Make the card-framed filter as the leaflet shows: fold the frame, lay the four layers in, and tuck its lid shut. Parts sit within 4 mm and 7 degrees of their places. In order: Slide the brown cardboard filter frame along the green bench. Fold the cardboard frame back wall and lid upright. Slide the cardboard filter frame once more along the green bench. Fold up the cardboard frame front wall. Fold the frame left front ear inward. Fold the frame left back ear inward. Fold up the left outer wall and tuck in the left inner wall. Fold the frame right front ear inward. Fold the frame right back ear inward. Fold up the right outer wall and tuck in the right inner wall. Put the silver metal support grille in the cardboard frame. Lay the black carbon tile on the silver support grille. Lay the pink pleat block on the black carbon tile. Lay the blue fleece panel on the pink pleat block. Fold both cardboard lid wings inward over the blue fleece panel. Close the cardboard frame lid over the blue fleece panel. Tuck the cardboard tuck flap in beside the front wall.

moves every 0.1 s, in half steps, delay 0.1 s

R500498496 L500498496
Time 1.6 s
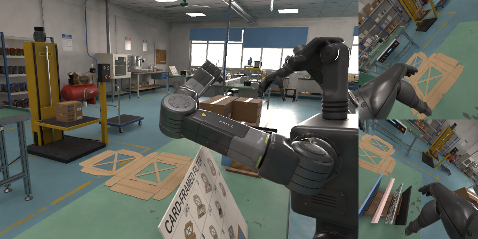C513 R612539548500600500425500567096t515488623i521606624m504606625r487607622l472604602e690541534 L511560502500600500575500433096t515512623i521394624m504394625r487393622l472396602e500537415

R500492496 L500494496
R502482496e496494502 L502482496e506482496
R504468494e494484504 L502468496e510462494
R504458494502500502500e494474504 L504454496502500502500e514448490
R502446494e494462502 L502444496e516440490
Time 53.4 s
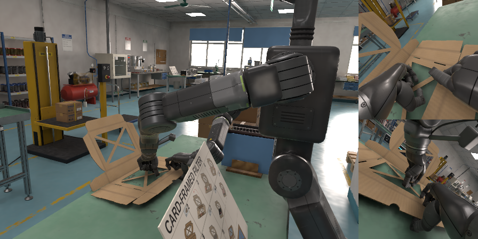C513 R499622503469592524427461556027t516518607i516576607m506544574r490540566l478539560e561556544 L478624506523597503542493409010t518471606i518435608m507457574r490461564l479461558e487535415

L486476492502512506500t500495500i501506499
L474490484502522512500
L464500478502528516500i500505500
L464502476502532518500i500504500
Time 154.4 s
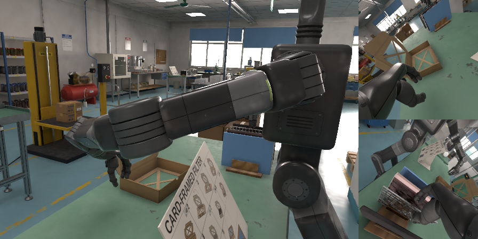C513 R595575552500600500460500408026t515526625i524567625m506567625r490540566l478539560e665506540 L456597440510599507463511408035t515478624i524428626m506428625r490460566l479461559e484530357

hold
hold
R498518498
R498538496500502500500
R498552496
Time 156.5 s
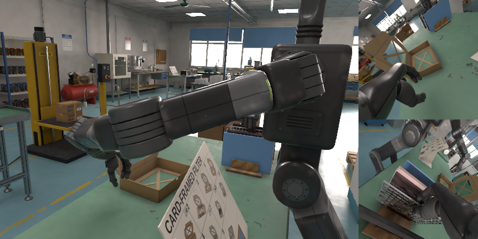C513 R594585551500600500458500409000t515538625i524553626m507553626r490540566l478539559e662506542 L455597440510599507463511408035t515478624i524428626m506428625r490460566l479461559e484530357

Rt505537479i496482491m498483489r500500497l501501497
Rt505537479i494482491m498481488r500500497
R498480498m498482489l500500498
R498448498i496481491r500500497l500500498
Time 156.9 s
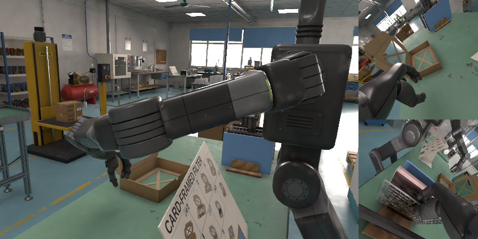C513 R594585551500600500458500409000t514540624i522553625m506553625r490541562l479540556e662506542 L456597440510599507463511408035t515478624i524428626m506428625r490460566l479461559e484530357

R494418500r500500497l500500498e516502484
R490406504e514504486
R480402508i493482491r500501497l500501498
R470400512
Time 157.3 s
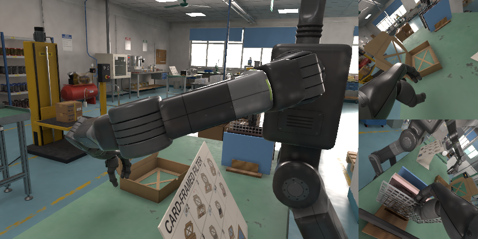C513 R593571552499600500458500409000t515540624i526551625m506553625r491540559l479540554e665506540 L456597440510599507463511408035t515478624i524428626m506428625r490460566l479461559e484530357

R458394516
R452394518500498498500r499501499l500501498
R448400512502496498500
R444412502502494500500
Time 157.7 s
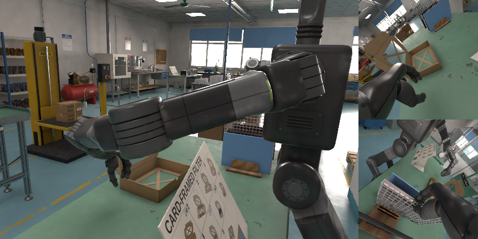C513 R587553555500600500458500409000t515540624i524552625m506553625r490541557l478541552e661506544 L456597440510599507463511408035t515478624i524428626m506428625r490460566l479461559e484530357

R440428484504490500500r500501499
R436444468506484500500
R432464450510476500500
R428482432512472502500
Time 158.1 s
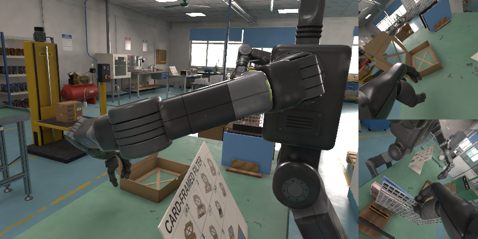C513 R575539553500600503464502407000t515540624i524552625m506553625r490543556l478542551e650507552 L455597440510599507463511408035t515478624i524428626m506428625r490460566l479461559e484530357

R424494418512468502500
R424502412514466502500
R424506410514464500500
R426508410514464502500e390494530 Le500498500
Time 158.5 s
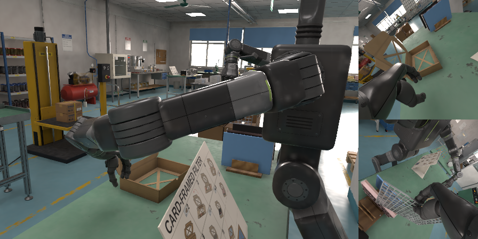C513 R559537537498599512487512402000t515540624i524552625m506553625r490543556l478542551e630507561 L455597440510599507463511408035t515478624i524428626m506428625r490460566l479461559e484530357

R426508410514464502500
R428506412514466502500
R430508412512466502500
R430508412512464502500
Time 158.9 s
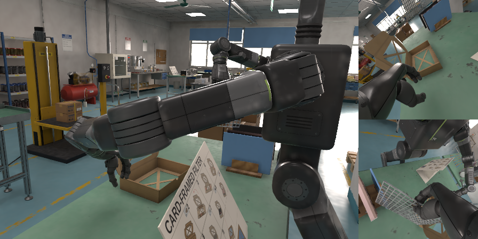C513 R544539521493598520511521403000t515540624i524552625m506553625r490543556l478542551e605506564 L455597440510599507463511408035t515478624i524428626m506428625r490460566l479461559e484529357

R434510414514464502500e364492484
R434510416514464502500e368488474
R438514422514466504500e380488466
R440522426516466506500e388494460
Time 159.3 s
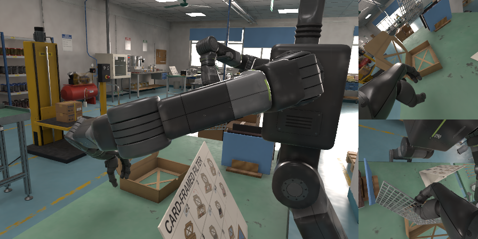C513 R531541505487595527533530411000t515540624i524552625m506553625r490543556l478542551e579504560 L455597440510599507463511408035t515478624i524428626m506428625r490460566l479461559e484530357

R446528434518468508500e400498456
R448536440518468510500e410504454
R452546448520472514500e424508456
R456556454520472518500e434512456
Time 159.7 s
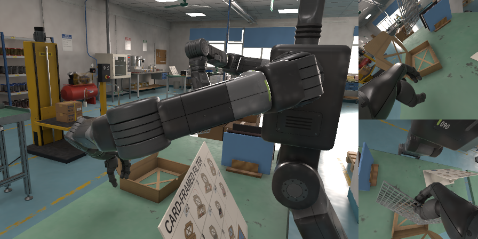C513 R519548492476591534550542424000t515540624i524552625m506553625r490543556l478542551e561505551 L455597439510599508463511408035t515478624i524428626m506428625r490460566l479461559e484529357

R460564460522474520500e444516460 Le500502502
R464572468522474522500e454522464 Le500506502
R466578474522476524500 Le498494502
R466584482524476526500
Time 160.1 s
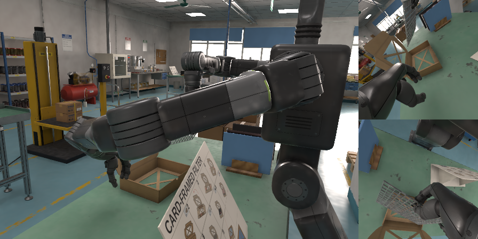C513 R511559486461582541555557438000t515540624i524552625m506553625r490543556l478542551e553507545 L455597439510599508463511408035t515478624i524428626m506428625r490460566l479461559e484530357

R464590486524476526500
R464592488522476528500
R464594492522478526500
R462596496524478526500
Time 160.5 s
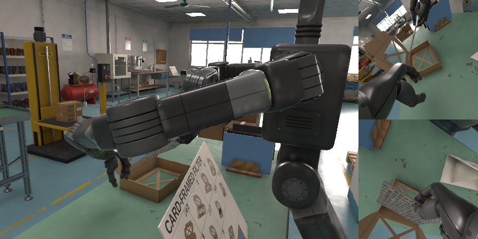C513 R503576482441567545552574457000t515540624i524552625m506553625r490543556l478542551e546514538 L455597439510599508463511408035t515478624i524428626m506428625r490460566l479461559e484529357

R468576498520482522500
R484542500
R498510502502496504500
hold
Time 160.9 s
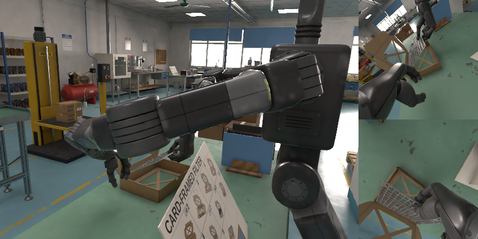C513 R496590481427553545545585473000t515540624i524552625m506553625r490543556l478542551e542522532 L455597439510599508463511408035t515478624i524428626m506428625r490460566l479461559e484529357

hold
hold
hold
R502498502500500502500
R502500502
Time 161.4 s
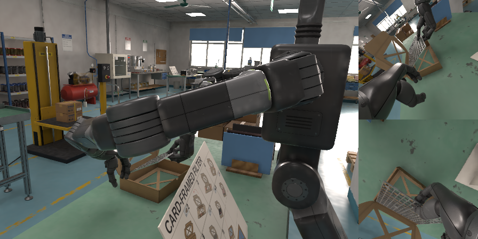C513 R496590482427553544546585473000t515540624i524552625m506553625r490543556l478542551e543522533 L455597439510599508463511408035t515478624i524428626m506428625r490460566l479461559e484529357

R500516502500500500500t507537479m498481488
R498534504500502498500
R496546504498502498500
R496544506
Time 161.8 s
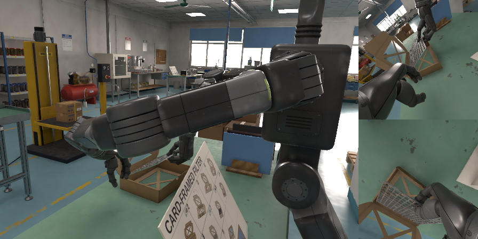C513 R495594482428553544546585473000t515540624i524552625m507553625r490543556l478542551e543525532 L455597439510599508463511408035t515478624i524428626m506428625r490460566l479461559e484529357

R498540504
R496534504500500500500
R496532504
R496528504t505529486i496485493m498485491
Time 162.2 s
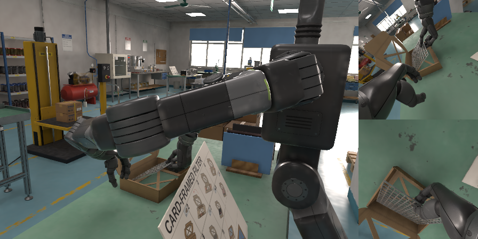C513 R494602483428554544546584472000t515540624i524552625m507553625r490543556l478542551e543528531 L455597439510599508463511408035t515478624i524428626m506428625r490460566l479461559e483529357

R500518504t501510496i499495498m499495497
Rt500499500i501500500m500501500
Rt500499500i501501500
Rt500499500i500502500m500502500
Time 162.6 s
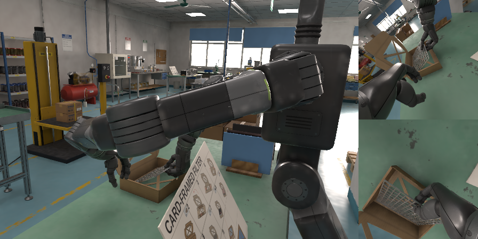C513 R493606483428554544546584472001t515538624i524554626m507554625r490543556l478542551e544531531 L455597439510599508463511408035t515478624i524428626m506428625r490460566l479461559e484529357

Rt500499500i500502500m500502500
Rt500495500i500506500m500507500r500499501l500499501
Rt500493500i500508500m500508500r500497503
Rr500498506l501498505
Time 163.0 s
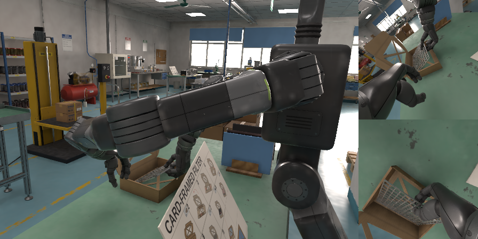C513 R493606483428554544546584472006t515536624i524557626m507557626r490542556l478541551e544531531 L455597439510599508463511408035t515478624i524428626m506428625r490460566l479461559e484529357

Rl501499504
Rr500500503
Rm499501500r500500502l500500502
R504498500r500500502
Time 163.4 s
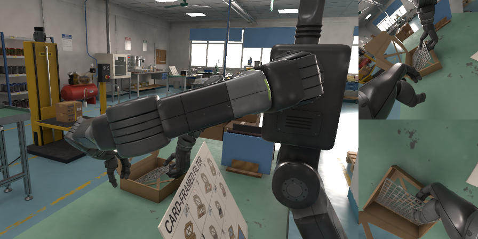C513 R493606483428554544546584472018t515530624i524564626m507563625r490540562l479540555e544531531 L455597439510599508463511408035t515478624i524428626m506428625r490460566l479461559e484529357

R512492496496500496500r500500502l500500502
R520488490494500490500r500500502l500500502
R524484486492500488500r500500502
R526484484492500486500r500500502l500500502
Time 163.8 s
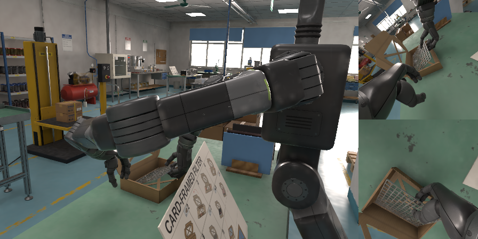C513 R496604481431559542550581469019t515530624i524564626m506564626r490540565l478540558e544530531 L455597439510599508463511408035t515478624i524428626m506428625r490460566l479461559e483529357

R528482484492500486500
R532478484490502486500t500497500i499502500m501502500
R540472484488504484500t500493500i499506500m501506500e504484512
R546462488488508484500m500506500
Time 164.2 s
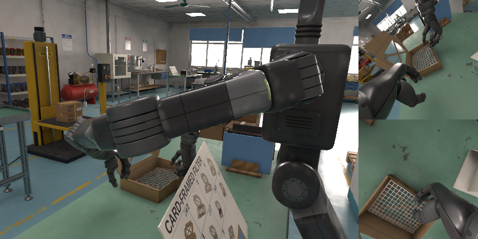C513 R502601478438568539558573464024t515527624i523566626m507566626r490540566l478540560e544528533 L455597439510599508463511408035t515478624i524428626m506428625r490460566l479461559e483529357

R550450502486516482500
R552440516484524482500
R552434528482530482500
R554434532482532482500
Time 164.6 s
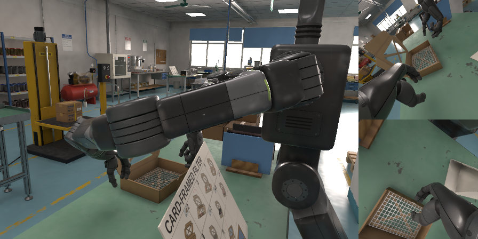C513 R511592479450577539560563451031t515524624i523570626m506570626r490540566l478540560e547525537 L455597439510599508463511408035t515478624i524428626m506428625r490460566l479461559e483529357

R554438536482532482500
R556444540482532484500
R560450548482532486500
R566456554482532488500
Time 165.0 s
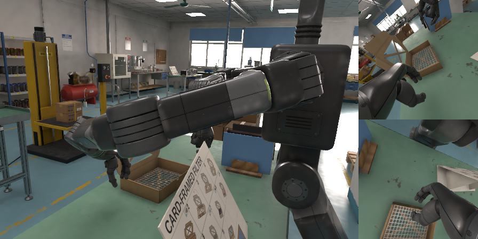C513 R522581486467587537554549432032t515523624i523570626m506570626r490540566l478540560e558520548 L455597439510599508463511408035t515478624i524428626m506428625r490460566l479461559e484529357

R570462562484532490500
R574468568484532492500e622482554
R576476574484532496500e638482546
R580482580486532498500e656482538
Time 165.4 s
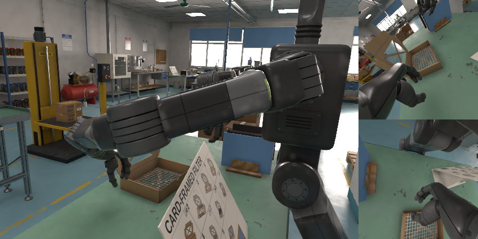C513 R538574500481593531538536415032t515523624i523570626m506570626r490540566l478540560e585516561 L455597439510599508463511408035t515478624i524428626m506428625r490460566l479461559e484529357

R582486584486532498500e666482524
R582488586486532498500
R584488588486532498500
R584488586486532498500
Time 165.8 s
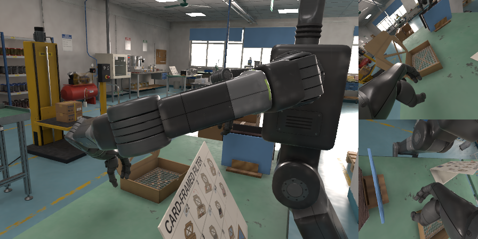C513 R554572517488596525519527406032t515523624i523570626m506570626r490540566l478540560e618512564 L455597440510599508463511408035t515478624i524428626m506428625r490460566l479461559e483529357

R584488586486532498500
R582488586486532498500
R582488584488530498500
R582488586488530498500
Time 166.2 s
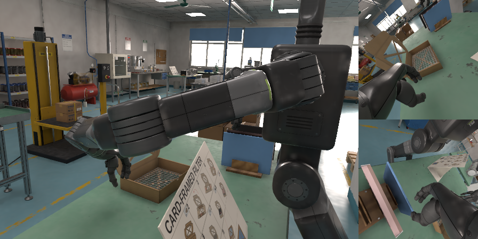C513 R570570533493598518498518402032t515523624i523570626m506570626r490540566l478540560e645507555 L455597440510599508463511408035t515478624i524428626m506428625r490460566l479461559e483529357

R582488584486530498500e584486446
R582488584486532498500e566490450
R582488584486532498500e554496456
R582490586486532496500
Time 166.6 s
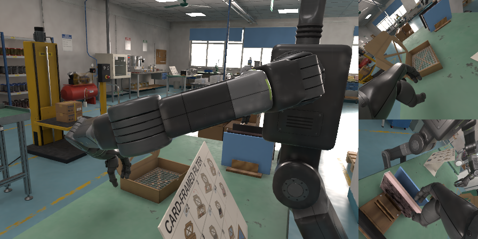C513 R584568548496599510480509402032t515523624i523570626m506570626r490540566l478540560e657505547 L455597440510599508463511408035t515478624i524428626m506428625r490460566l479461559e483529357

R578494582488530498500
R572504574488526498500
R554530556492520498500
R534554536494514498500
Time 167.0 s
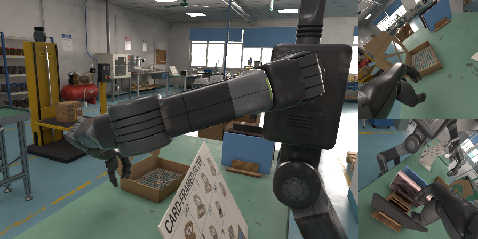C513 R599568563498600501462501408032t515523624i523570626m506570626r490540566l478540560e664504541 L456597440510599507463511408035t515478624i524428626m506428625r490460566l479461559e483529357

R516546516
R504520504
hold
hold
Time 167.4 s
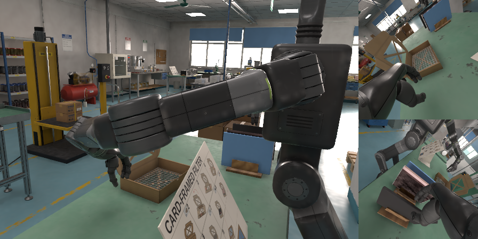C513 R602575566499600499458499409032t515523624i523570626m506570626r490540566l478540560e663504542 L455597440510599507463511408035t515478624i524428626m506428625r490460566l479461559e483529357

hold
hold
R498518498
R496536496500498498500
R494550496500496498500
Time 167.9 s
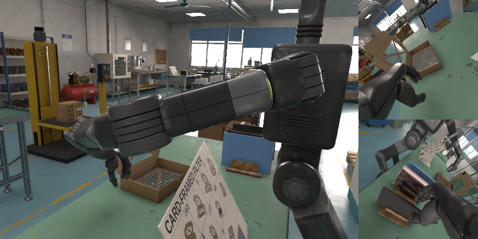C513 R602577566499600500458499409032t515523624i523570626m506570626r490540566l478540560e662504543 L456597440510599507463511408035t515478624i524428626m506428625r490460566l479461559e483529357

R492546496502496498500
R496530496
hold
hold
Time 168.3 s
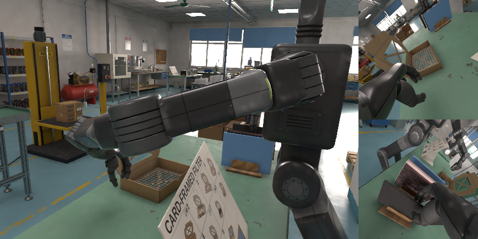C513 R601585566501600500460500408032t515523624i523570626m506570626r490540566l478540560e659505545 L455597440510599507463511408035t515478624i524428626m506428625r490460566l479461559e483529357

R500496498t500503500i500496500m500497500
Rt500505500i500494500m500494500
Rt500505500i500494500
Rt500505500i500493500m500494500
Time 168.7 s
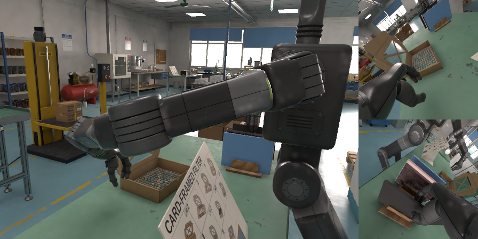C513 R601585566500600500460500408024t515527624i523565626m506566626r490540566l478540560e659505545 L456597440510599507463511408035t515478624i524428626m506428625r490460566l479461559e483529357

Rt500504500i500494500m500494500
Rt500504500i500493500m500494500
Rt500504500i500493499m500494499
Rt500504500i500493499m500494499
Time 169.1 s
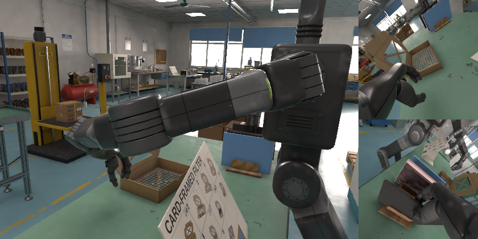C513 R601585566500600500460500408011t515532624i523557626m506559626r490540566l478540560e659505545 L455597440510599507463511408035t515478624i524428626m506428625r490460566l479461559e483529357

Rt500505500m500495500
Rt500500499i500499500m500496501
Rt500508498i499496499m500498499
Rt502523491i497489495m499492494r500500498l501500498
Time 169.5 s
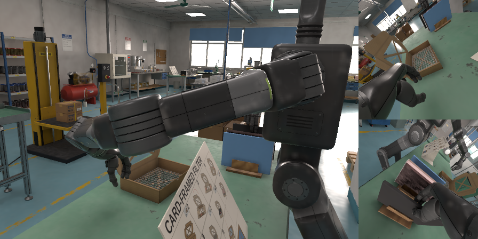C513 R601585566500600500460500408007t515532625i524554626m506554626r490540566l478540560e659505545 L455597440510599507463511408035t515478624i524428626m506428625r490460566l479461559e483529357

Rt504536484i496482492m499486491r500500497
Rt505538480i496480490m499483489r500500497l501500497
R498492498t505537481i495480490m499483490r500500497
R498464498r500500497l501500498
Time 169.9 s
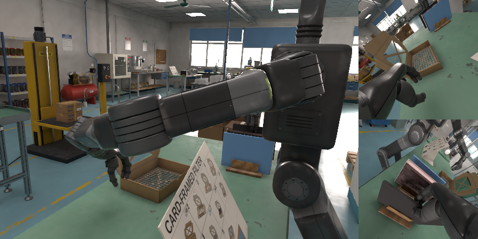C513 R601585566500600500460500408004t515535624i523554626m506554625r490540563l479540557e659505545 L455597440510599507463511408035t515478624i524428626m506428625r490460566l479461559e483529357

R498430498i496479490r500500497l500500498
R492406502r500500497l500500498
R484400504e504504496
R470396510r500501497l500501498
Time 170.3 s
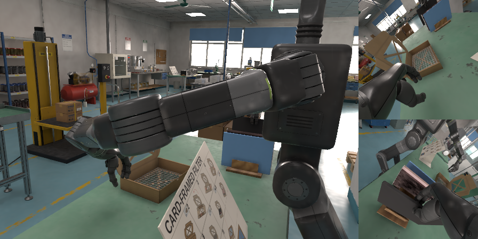C513 R600572566500600500460501408004t515535624i524554626m506554625r490540560l479540554e662504543 L456597440510599507463511408035t515478624i524428626m506428625r490460566l479461559e483529357

R460394514
R452392516
R448394514500498500500i494480490r500501499l500501498
R444406502502494500500
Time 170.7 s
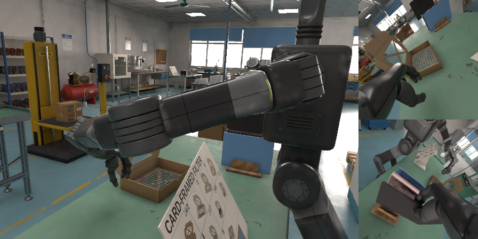C513 R592550570500600500460501408004t515535624i525553626m506554625r490541557l478541552e657505547 L456597440510599507463511408035t515478624i524428626m506428625r490460566l479461559e483529357

R440422488504492500500
R436440468506486500500r499501499
R434456450506482500500
R430476432508478500500
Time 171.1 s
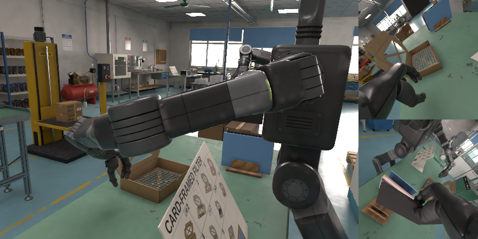C513 R580537565500600504468504405004t515535624i525553626m506554625r490542556l478542551e648506553 L455597440510599507463511408035t515478624i524428626m506428625r490460566l479461559e483529357

R428490418510474500500
R426502410512472502500
R426504406512470502500
R428506404512470502500
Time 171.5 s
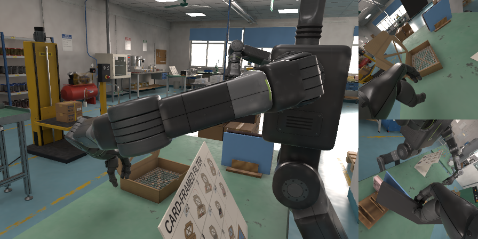C513 R565537549498599511486511402004t515535624i525553626m506554625r490542556l478542551e638507558 L455597440510599507463511408035t515478624i524428626m506428625r490460566l479461559e483529357

R428506404512470502500e412504530
R430508404512468502500e404500528 Le500496500
R430506406512470502500e394498522
R430506406512470502500e382500516
